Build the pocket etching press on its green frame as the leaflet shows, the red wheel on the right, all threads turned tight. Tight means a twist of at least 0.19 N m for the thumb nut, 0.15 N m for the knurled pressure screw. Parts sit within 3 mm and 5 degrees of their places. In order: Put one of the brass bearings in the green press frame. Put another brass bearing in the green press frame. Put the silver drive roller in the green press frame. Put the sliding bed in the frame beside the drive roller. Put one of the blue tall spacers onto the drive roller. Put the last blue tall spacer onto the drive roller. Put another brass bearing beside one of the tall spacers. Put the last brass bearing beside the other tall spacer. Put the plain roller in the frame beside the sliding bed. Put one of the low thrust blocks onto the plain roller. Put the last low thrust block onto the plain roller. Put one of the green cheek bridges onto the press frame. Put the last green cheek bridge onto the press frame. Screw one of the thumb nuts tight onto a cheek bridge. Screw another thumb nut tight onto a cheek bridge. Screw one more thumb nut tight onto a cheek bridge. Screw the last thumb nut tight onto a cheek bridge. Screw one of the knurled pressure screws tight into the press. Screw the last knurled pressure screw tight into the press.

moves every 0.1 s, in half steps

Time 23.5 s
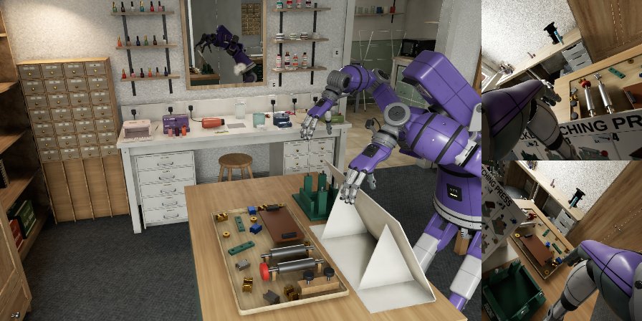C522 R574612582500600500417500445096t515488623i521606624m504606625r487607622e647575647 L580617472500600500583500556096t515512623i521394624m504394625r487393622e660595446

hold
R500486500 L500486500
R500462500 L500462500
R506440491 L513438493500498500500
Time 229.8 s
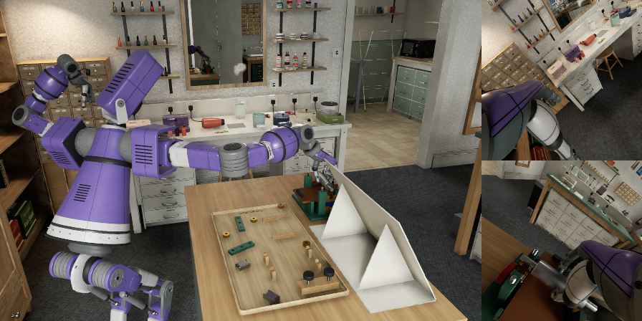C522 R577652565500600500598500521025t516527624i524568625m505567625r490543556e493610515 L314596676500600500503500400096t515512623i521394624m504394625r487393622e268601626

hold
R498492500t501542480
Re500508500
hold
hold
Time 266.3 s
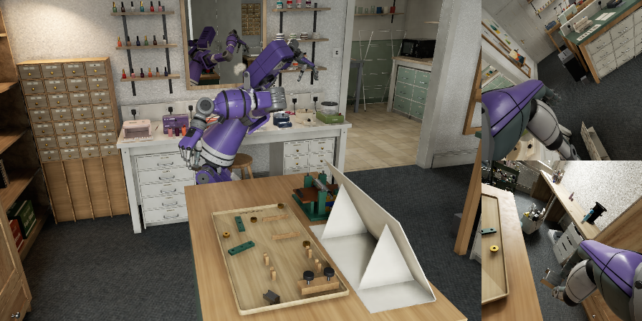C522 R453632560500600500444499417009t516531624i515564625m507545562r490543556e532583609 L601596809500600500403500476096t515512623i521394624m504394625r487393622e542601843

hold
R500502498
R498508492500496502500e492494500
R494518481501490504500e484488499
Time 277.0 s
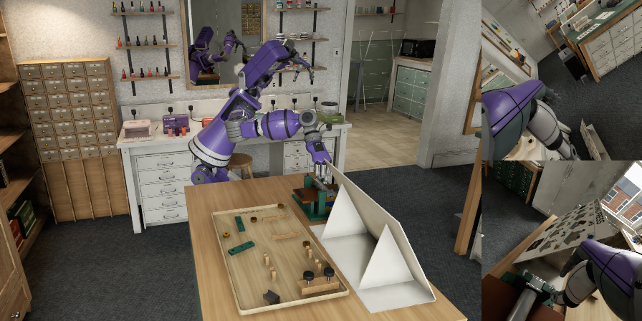C522 R571643548503600500520500402017t515524625i515569626m507544574r490540566e493609596 L592597809500600500403500475096t515512623i521394624m504394625r487393622e532601842

R496498499 B454487508
B448485509
B444484509
B439482510
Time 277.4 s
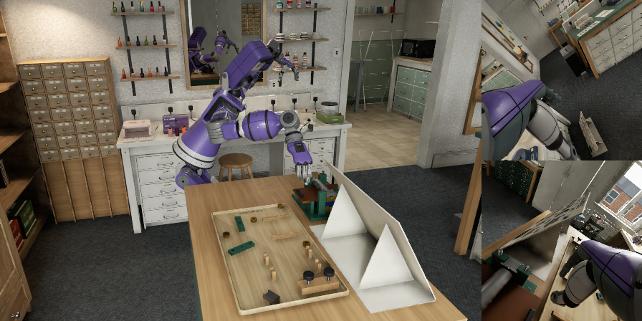C522 R553643546503600500523500403017t515524625i515569626m507544574r490540566e474609592 L567596807500600500404500472096t515512623i521394624m504394625r487393622e507601839

B437481511
B435481511
B434481511
B433481511
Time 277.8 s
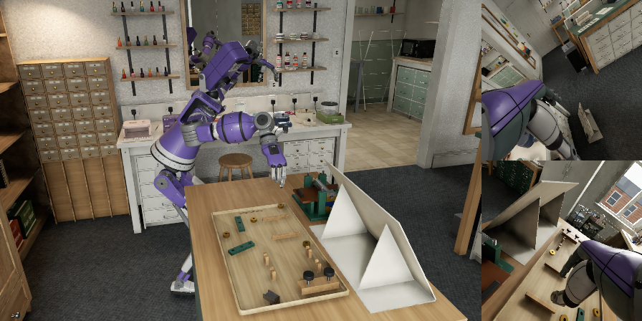C522 R529643542503600500526500403017t515524625i515569626m507544574r490540566e449609586 L535596804500600500405500469096t515512623i521394624m504394625r487393622e474601834

B436481511
B439482511
B444484510
B448485509
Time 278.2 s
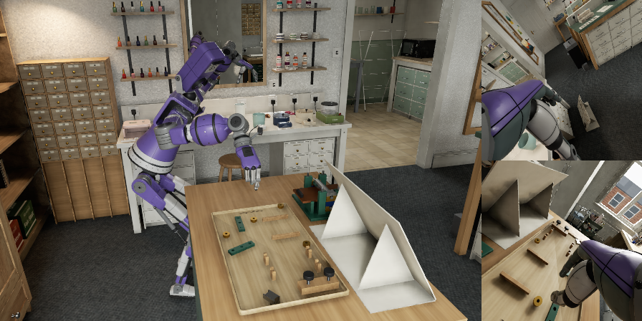C522 R507643538504600501529500404017t515524625i515569626m507544574r490540566e426609579 L504596800500600500406500466096t515512623i521394624m504394625r487393622e443601829

B454487508
B461489506
B468491505
B476493504
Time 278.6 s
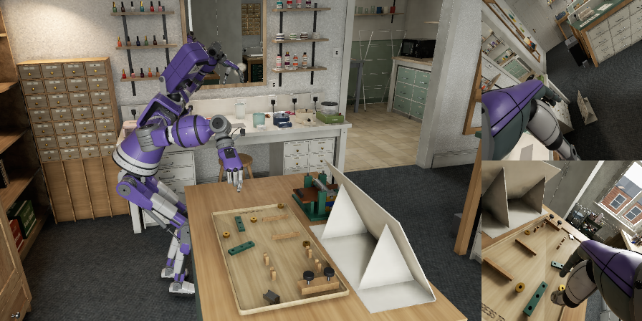C522 R493643535504600501531500405017t515524625i515569626m507544574r490540566e411609575 L485596798500600500407500464096t515512623i521394624m504394625r487393622e422601824

B486496503
B494498501
B497497501
B496494501
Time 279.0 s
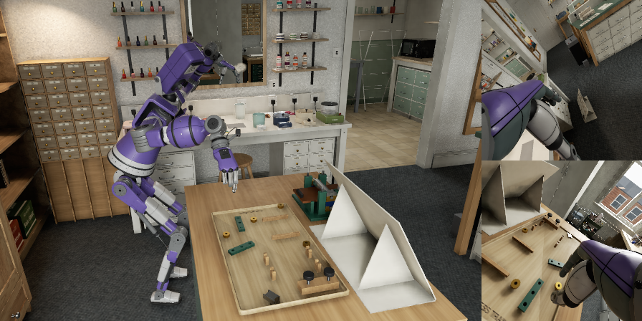C522 R490643535503600501532500405017t515524625i515569626m507544574r490540566e407609573 L481596797500600500407500464096t515512623i521394624m504394625r487393622e418601823

B492489502
B488484503
B484479505
B481475506
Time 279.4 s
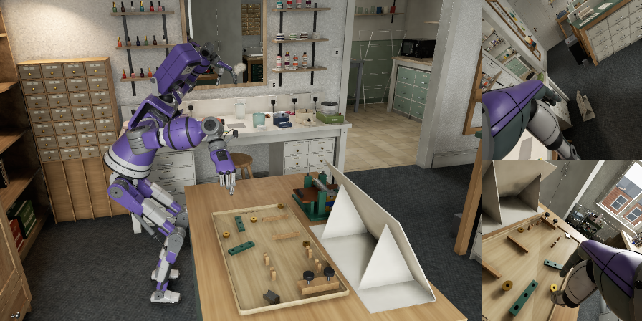C522 R487643529503600501532499405017t515524625i515569626m507544574r490540566e404609567 L475596791500600500407500463096t515512623i521394624m504394625r487393622e412601817

B479472506
B477469506
B475467507
B474465508
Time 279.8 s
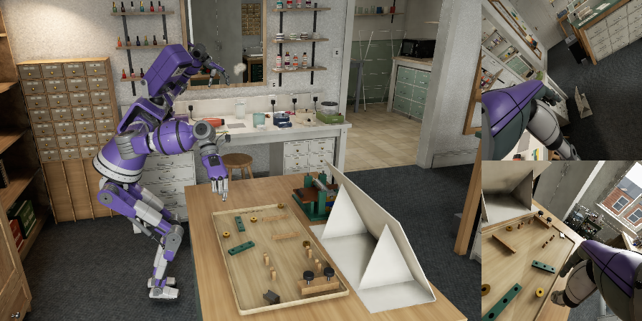C522 R481643518503600501534500406017t515524625i515569626m507544574r490540566e397609554 L464596779500600500408500461096t515512623i521394624m504394625r487393622e400601804

B473463508
B472462508
B472462508
B473463508
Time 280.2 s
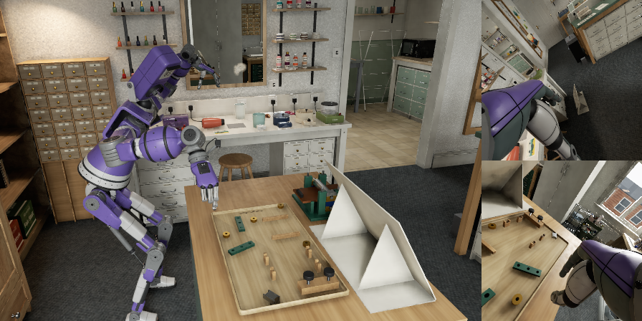C522 R474643504503600501536500407017t515524625i515569626m507544574r490540566e389609538 L450596765500600500409500459096t515512623i521394624m504394625r487393622e386601788

B473464508
B474466508
B476468507
B478470506
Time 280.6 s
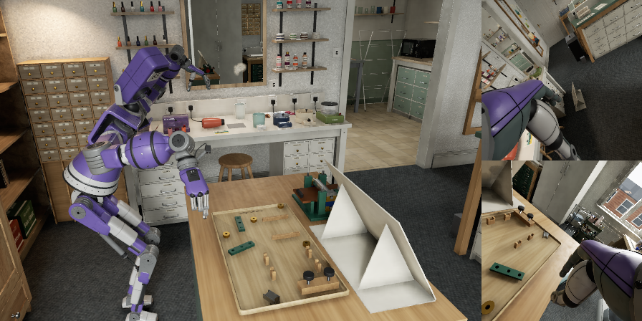C522 R468643492503600501538500408017t515524625i515569626m507544574r490540566e382609523 L439596753500600500410500457096t515512623i521394624m504394625r487393622e373601772

B481474506
B484478505
B487482504
B490486503
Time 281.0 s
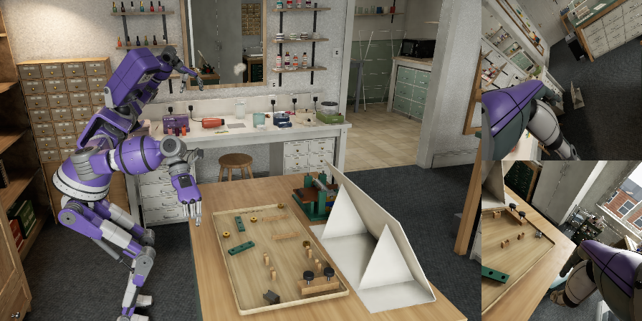C522 R463643481503600501540500408017t515524625i515569626m507544574r490540566e378609513 L430596741500600500411500455096t515512623i521394624m504394625r487393622e365601762

B493490502
B496495501
hold
hold
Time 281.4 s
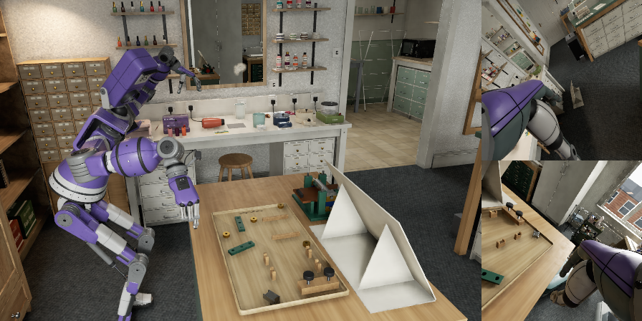C522 R462643479503600501540500409017t515524625i515569626m507544574r490540566e376609510 L428596739500600500411500455096t515512623i521394624m504394625r487393622e363601759

hold
hold
hold
B500499500
